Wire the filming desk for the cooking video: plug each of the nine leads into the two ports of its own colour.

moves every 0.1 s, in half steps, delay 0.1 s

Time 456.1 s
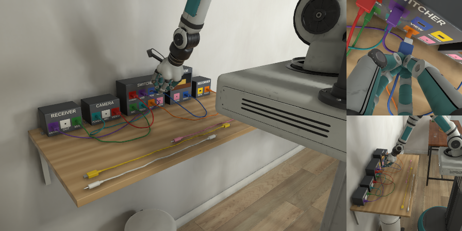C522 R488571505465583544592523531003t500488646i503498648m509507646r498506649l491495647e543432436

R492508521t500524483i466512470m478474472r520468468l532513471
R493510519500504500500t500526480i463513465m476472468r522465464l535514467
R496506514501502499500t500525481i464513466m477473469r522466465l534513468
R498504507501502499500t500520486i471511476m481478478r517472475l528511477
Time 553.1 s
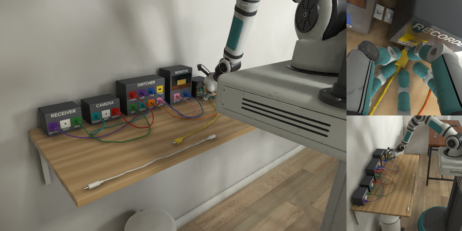C522 R540593561472571565596522518026t500479646i520494646m513517647r487516647l481494647e566461468

R501508499t500504500i496501500m497496500r503497500l505502500
R502508496r502497501l504502500
R502506496t500504501i495502500m497495500r501497501l504502501
R502506496t500504500i495502500m497495499r501497501l503502500
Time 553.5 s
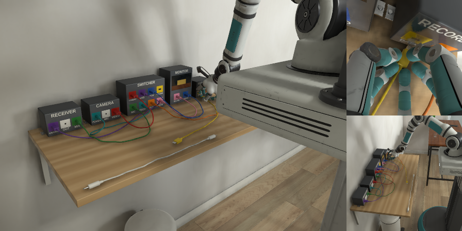C522 R540595561472571565596522518019t500481646i517494647m511515647r492513646l486494646e566463469

R500506494t500505500i495502500m496495500r501496501l503503501
R500506494t500505500i495502500m496496500r499498501l504503501
R502506496t500505500i495502500m496496500r496500501
R502506496t500506500i494502500m497496499l505504502
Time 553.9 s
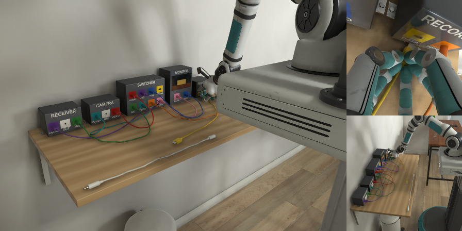C522 R540595560472571565596522518011t500485647i512496647m508511648r496511646l491494647e566463469

Rt500507499i493502501m499498498l503503501
Rt500508498i492503500l500502498
R501508499t500510498i491503499
Rt500510498m498498499
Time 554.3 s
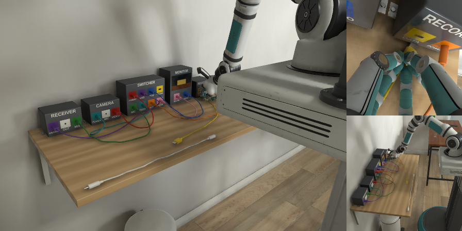C522 R540595560472570565596522518010t500487649i509497650m508510648r495512646l492496649e566463469

Rt500509495i490503495m494493496r500495498l508505497
Rt500511493i486504493m492490494r502491496l514506497
Rt500511493i486503493l514506497
hold
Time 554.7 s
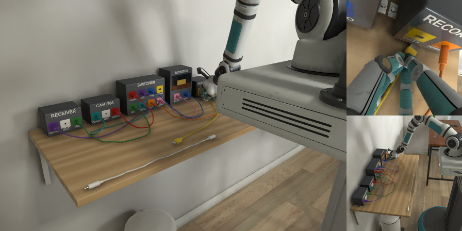C522 R540595560472570565596522518008t500490649i507499651m508511648r496512646l494496648e566463469

hold
hold
R503506500
R504502499
R504500499r502491496
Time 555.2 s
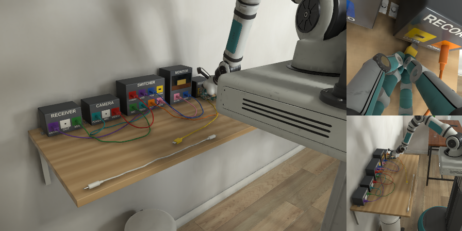C522 R540595559472570565596522518009t500489649i506499650m508511648r496512646l495498650e566463469

R506498498t500513493i486504493m492489493r503490495l512504493
R506494498t500514493i485504492m492488492r504489494l514505492
R506490495t500514492i484504491m491487491r505488493l515505491
R505482493t500515492i483505490m491486491r506487492l517505491
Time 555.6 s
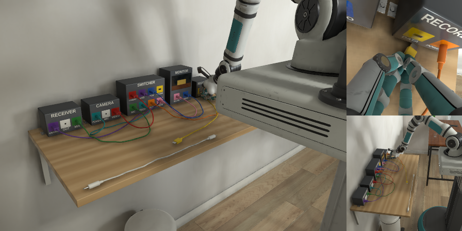C522 R540595560472571565596522518009t500489649i506499650m507511648r495513647l495499650e566462468

R505476493t500515491i481505489m490485490r507485491l518505490
R505468493t500516491i480505488m490484489r508484490l519505489
R505468490t500517490i478506487m489484488r509484489l521505488
R503478495t500517490i477506486m489483487r510483488l522505487
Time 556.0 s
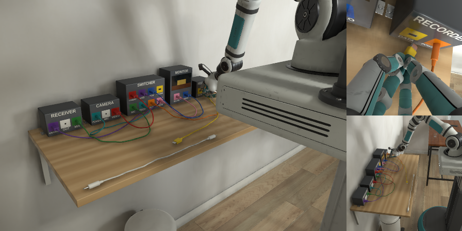C522 R541590558472571565596522518008t500490649i506500650m506510648r494513647l495500649e567458467

R502492496t500518489i475506485m488482486r510482487l523506486
Rt500519489i474507484m488481486r511480486l524506485
Rt500520488i474507484m487480485l524506485
Rt500521487i473507482m487479484r512478484l526507483
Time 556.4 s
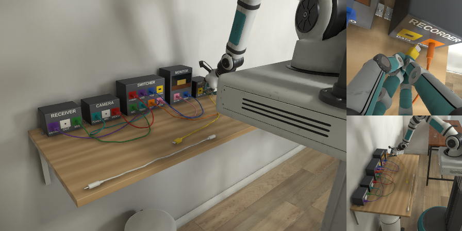C522 R542588558472571565596522518007t500490649i505500649m506510647r494513647l496500649e567456465

Ri472508482m486478483l527507482
R501498499500494497500t500522486i471508481m486477482r514477483l528507481
R501498499502488493500t500523485i470508479m485476481r514476481l529508479
R500496500503482489500i469508478m485476480r515475480l531508478
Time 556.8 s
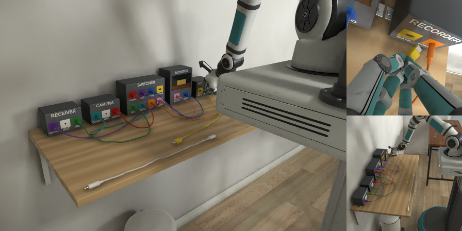C522 R542588558471571564596521519007t500491649i504500649m505510647r494513647l496500649e568456465

R500496500504476486500t500524484i468509477m484475479r516474479l532508477
R500496500504474486500t500525483i467509475m484474477r517473477l534509475
R501498499504474486500t500526482i466509474m484473476r517473476l535509474
R501498499502474485500i465509473m483472475r518472475l536509472
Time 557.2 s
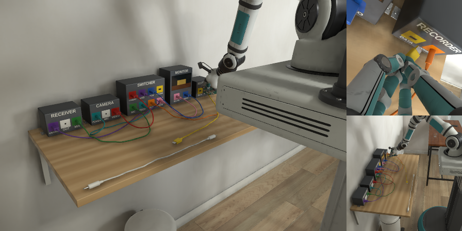C522 R541587558468572561593511535007t500491648i504501649m504510647r493513648l495500650e569456466

R499498499502474485500t500527481i464510472m483472474r519471474l537510471
R499496499504474486500t500527480i463510470m482471473r519470472l538510469
R499496499504474486500t500528479i462510469m482470472r520470471l539510468
R501496499502478487500t500529479i461511468m482469471r520469470l540510467
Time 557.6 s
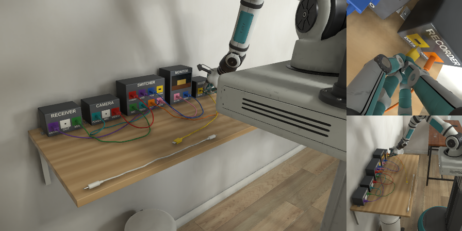C522 R541587558464575556585500553007t500492648i504501649m504510647r493513648l495500650e570456466

R501498499502484490500t500529478i460511466m481469469r521468469l541511465
Rt500530478i459511465m481468469r521467468l542511464
Rt500530477i458511464m480467468r522467467l543511463
Rt500531476i458511462m480467466r522466465l544511461
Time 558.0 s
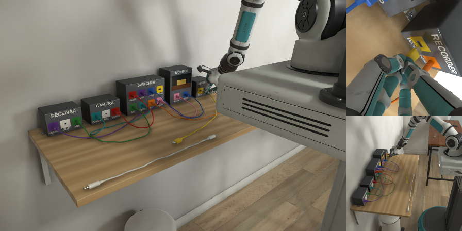C522 R541587558463576553578494563006t500492648i504501649m503510647r493513648l494500650e571456466

Rt500532475i457512461m480466465r523465464l545512460
hold
R499496499499498501500i456512460
R499496501494494502500
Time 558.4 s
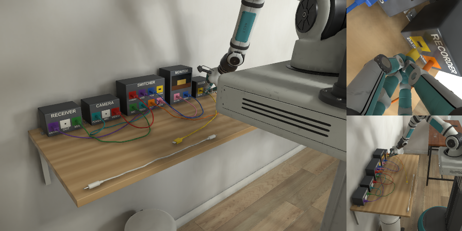C522 R541587558463576553578494563006t500492648i504501649m503510647r493513648l495500650e571456466

R500496503493490504500
R501496501490488504500
R500496500491490502500
R500498500493494501500
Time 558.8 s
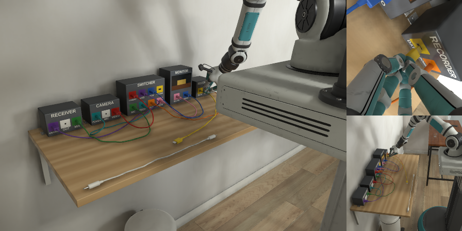C522 R541587559458578546573499568006t500492648i504501649m503510647r493513648l495500650e572457467

hold
hold
hold
R499496496502500493500
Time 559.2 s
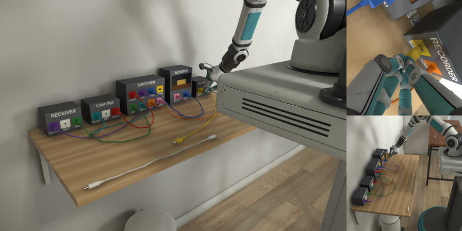C522 R541587559457579543572501570006t500492648i504501649m503510647r493513648l495500650e573458467

R497496497503500489500
R494496500503500492500
R496498501
R496498504
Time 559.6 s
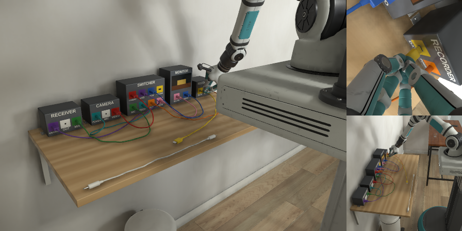C522 R540587559461581544572496570006t500492648i504501649m503510647r493513648l495500650e571457467

R496498504
hold
R497496503
hold
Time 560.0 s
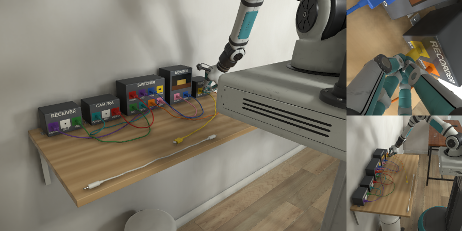C522 R540587559462581544572496570006t500492648i504501649m503510647r493513648l495500650e571458467

hold
R494496505
R490496509l545512459
R489496512
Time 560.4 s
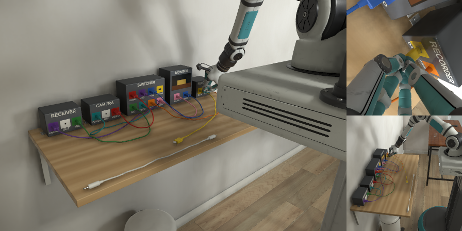C522 R540587560462581544572496570006t500492648i504501649m503510646r493513648l495500650e571458467

R488494516i458512461
R486494518r524466464
R486494518
R488494519
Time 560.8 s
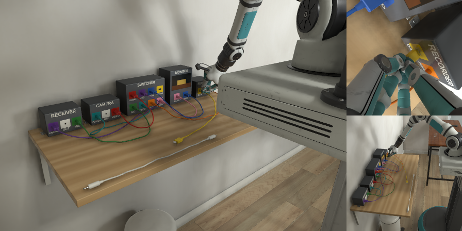C522 R539587560462582543572497570006t500492648i503501649m501510646r490511648l495499650e570459467

Rm484468468
Rl546515459
R492498512
hold
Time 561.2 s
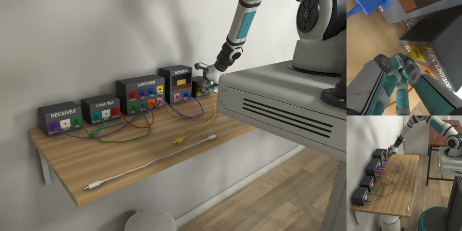C522 R538587561462582543572497570005t500492648i503501649m498508644r488510648l494498650e570459467

hold
R495496512
R498494513
hold
R499496511
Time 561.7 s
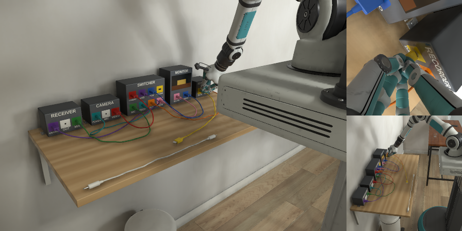C522 R538586561462582543572497570005t500492648i503501649m498508644r488510648l494498650e570459467

Rl546515458
hold
hold
R496494514
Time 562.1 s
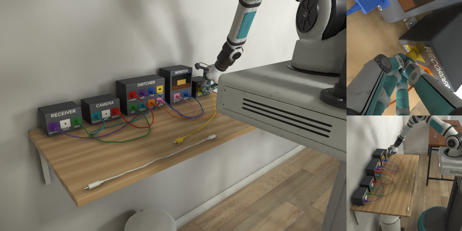C522 R538587561461582543571497570005t500492648i503501649m498508644r488510648l494498650e570459468

R495494515
R492494518
R490494519
Rt500532475
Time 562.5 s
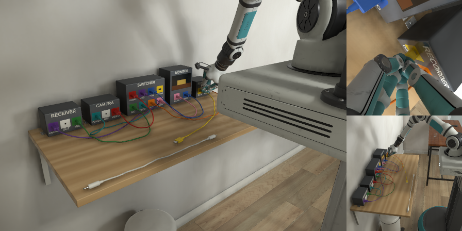C522 R538586562462582543571497570005t500492648i503501649m497508644r488510648l493498651e570459468

hold
hold
R495496507t500539464i449514442m481463454r532462448l554517439
R500498500t500540463i448514440m481463452r532462446l555517437
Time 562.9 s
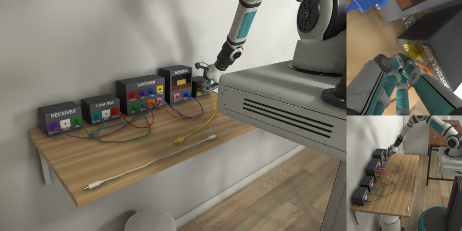C522 R538586562462582543571497570005t500492648i503501649m497508644r488510648l493498651e570460468

R501498499t500530474i459511459m485469466r528468461l545514456
R500496500t500509491i485502487m498488490r515485486l517505485
Rt500493499i510494498m510504502r503501498l494498496
Rt500492500i514493500m511506503r502504499l491497497
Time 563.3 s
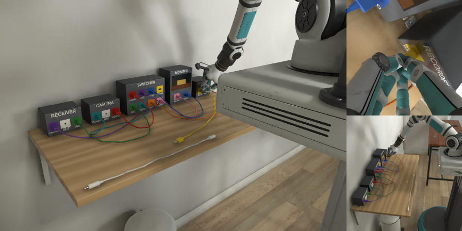C522 R538587562461581544571496570006t500490647i505500649m499508643r489510648l493497650e570459468

Rt500495500i510496499m509507504r502504499l492498498
Ri506498499m506504502r503504499l494498499
Rl497499500
Rr500501500
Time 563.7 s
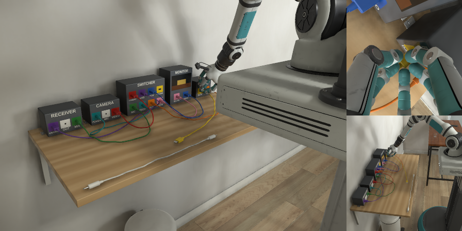C522 R538586562461581544572496570017t500484647i515495647m509513646r491514646l485495646e570459467

R502496496t500496499i504499500m503503500r497502500l496499500
R505494493t500494499i505498500m504504500r496503500l494498500
R506488489t500495500
R509482486t500499500i502499500m501502500r499501500l498500500
R514474480
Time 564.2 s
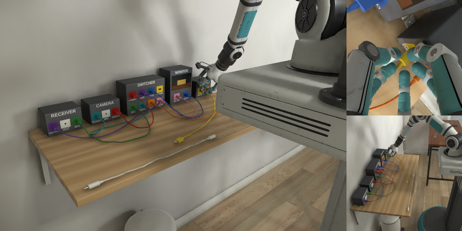C522 R539585561461581544572496570026t500479646i519494646m512516646r488517646l480493646e571457467

R514466471500498500500t500501500
R510460459499494499500
R505462448496488498500
R497470430496480498500
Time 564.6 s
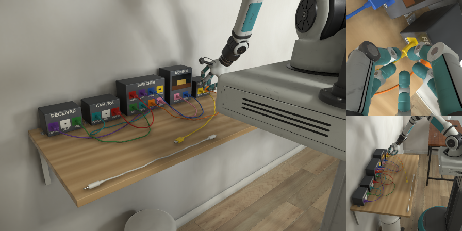C522 R542579556461581543570496571026t500479646i520493646m512517646r488517646l480494646e572450463

R489476419494472500500
R483484411494468500500
R477492408494464500500
R473496406493460501500
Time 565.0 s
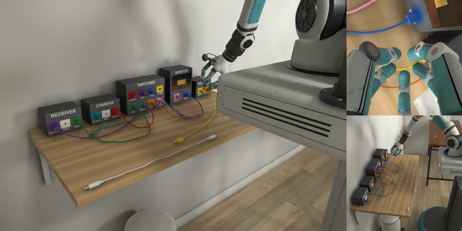C522 R540573539454583533556498583026t500479646i520493646m512517646r488517646l480494646e574441456

R473498406491460502500
R472502405491458502500
R469504405491458502500
R467506406491458502500
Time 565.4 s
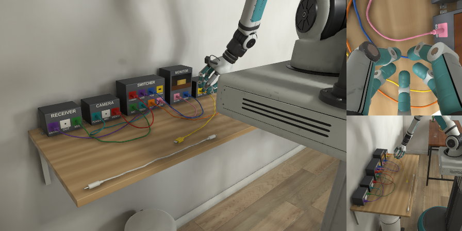C522 R534573518447584514529503596026t500479646i520493646m512517646r488517646l480494646e573437452

R469508407491458505500
R469510407490456506500
R467512406490454506500
R466514407490454506500
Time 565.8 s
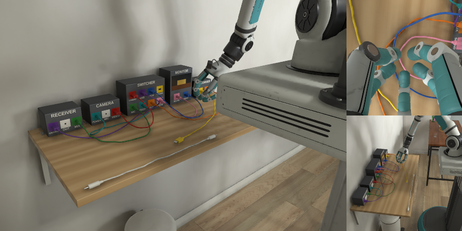C522 R527575497444582491497509600026t500479646i520493646m512517646r488517646l480494646e570436452

R466518410488456508500
R470520417490458509500
R472520426490460509500
R473524430490462506500
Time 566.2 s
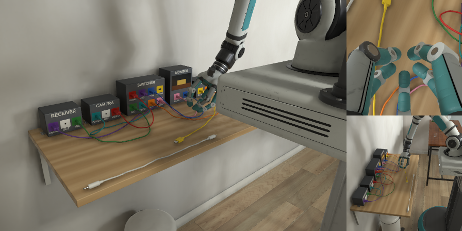C522 R520579477447578466465516592026t500479646i520493646m512517646r488517646l480494646e564440454

R474528438490466506500
R477528450491474505500
R484524464493482501500
R492516475496490501500
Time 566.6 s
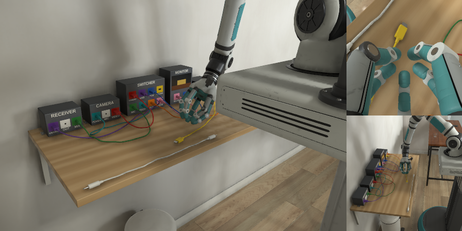C522 R514585464454572448442520579026t500479646i520493646m512517646r488517646l480494646e556447457

R497508487499496501500
hold
R500500500
hold
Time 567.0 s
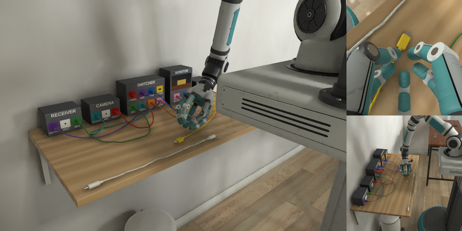C522 R513588460457571444438521576026t500479646i520493646m512517646r488517646l480494646e554449458

hold
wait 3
R504498499
hold
hold
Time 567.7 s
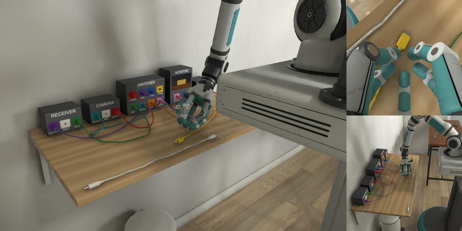C522 R513588460456571445438521576026t500479646i520493646m512517646r488517646l480494646e554449458

hold
R496502493
R492506485
R489508475499500499500
R486512469
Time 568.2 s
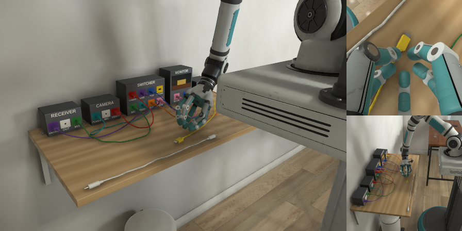C522 R512588459456571445438521576026t500479646i520493646m512517646r488517646l480494646e553449458

R486514469
R487516474
R494516484
R498514491
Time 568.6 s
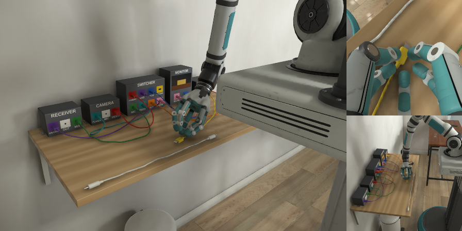C522 R509592453457571444439522576026t500479646i520493646m512517646r488517646l480494646e549451458

R500510497
R500508500t500501500i499500500l501500500
R503508500t500504501i496501501m498497501r502497501l503501501
R503508500t500504500i496501500
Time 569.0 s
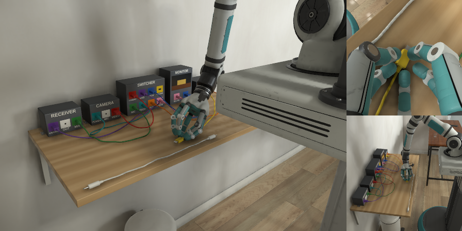C522 R509594452457571444439522576024t500479646i520493646m512517646r489516645l482493646e548453458

R501508499t500505500i495502500m498496500r500498501l502502501
R501506499t500506499i494502499m497495499r500497501l502503501
R503506500t500505500i495502500m497495500r499497502l501503502
R503506500t500505500i495502500m497496500r499497502l501503502
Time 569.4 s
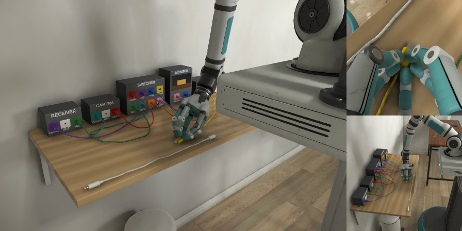C522 R509595453457571444439522576014t500485647i515495647m510513647r494512645l488494645e549454459

R503506500t500505500i495502500m496496500r499496501l502503501
R504506499t500500499i495502500m495495499r499496501l503504501
Rt500500499i494502500m498499499r499495501l503505502
Ri492502501r500493502l501504501
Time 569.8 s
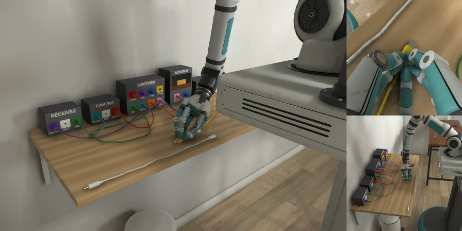C522 R509596453457571444439522576008t500487648i511497648m509511648r497510646l492494647e549454460

Ri491503500r500493502l498504499
Ri493502499r501492500
R500506494t500508496i488504492m493491494r502489493l509508495
Rt500508496
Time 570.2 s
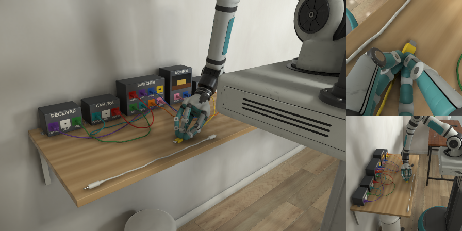C522 R510596454457571444439522576008t500486648i508497651m509511648r500507650l493493647e549454460

hold
R499506493500500500500
hold
Ri489504493m493492495l510507494
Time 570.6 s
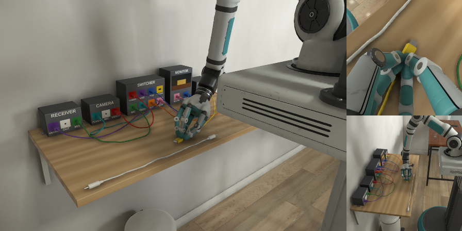C522 R510596454457571444439522576007t500486647i507497649m508509647r500507647l494495648e549455460

Rt500509495i487505492m492491494r503489493l511507493
Ri486505491m491490493r503487493l513507492
Rt500510494i485506490m490489492r504486492l514508491
R499504496t500511494i484506489m490488491r505485491l515508490
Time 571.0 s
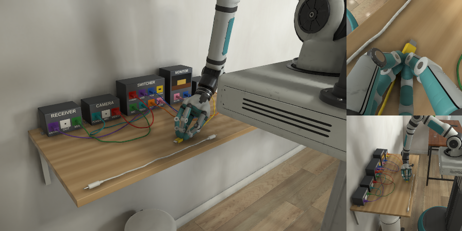C522 R510596454456571444439522576007t500486647i507497649m509509647r500508647l494495648e549455460

R500500494t500512494i483506489m489487491r506484490l516508490
R500498494t500512493i482507488m488486489r506483489l517509488
R499494496t500513493i481507488r507482488l519509488
R500490497t500513492i480507486m487485487r509481486l520509486
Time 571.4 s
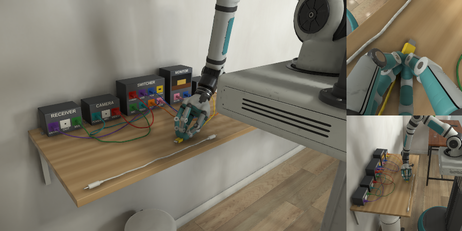C522 R509595453457571444439522576006t500487647i506498648m509509647r500508648l493496648e549454459

R503488497t500513492i480507486m486484486r510480485l520510485
R503482497t500514491i478507484m485483485r511479484l522510484
R501478499i478508484m484482485r512478483l523510483
R501472499t500515491i477508483m483481484r512477482l524510482
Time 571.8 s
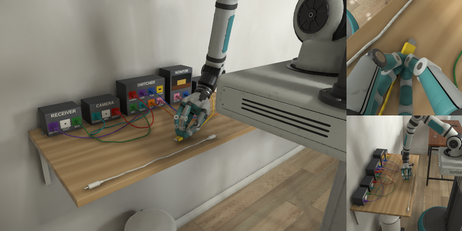C522 R509593453457571444439522576005t500488646i505498648m509508647r499508648l494496648e549452458

R501468499t500500501i499501501m497500499r498496499l501502499
R501478499t500504501i500501501m495497500
Rt500505500i500501500m494496500
Rt500508499m493494500
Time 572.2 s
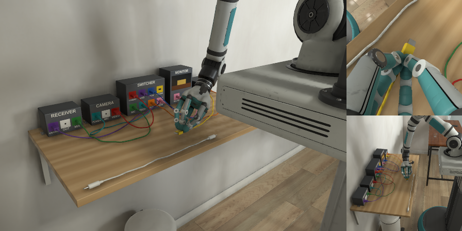C522 R509588453457571444439522576009t500487648i506498649m510510648r496509649l492496649e551448456

Rt500509498m492491499
Rt500510498m492490497
Rt500511498m492489495
Rt500517492i482504491m485479487r511482491l520506491
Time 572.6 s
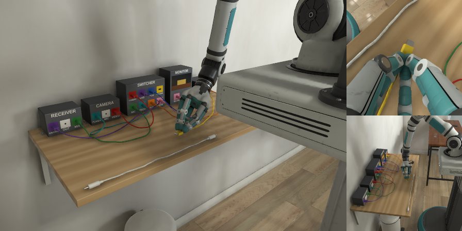C522 R509588453457571444439522576007t500490650i507499649m508511653r495510649l490497650e550448456

Rt500527481i465510477m475466473r522468478l537512477
Rt500537469i453514460m469456455r530458460l550516459
Rt500536471m469457456r529459459
Rm470458456r529460457l548517457
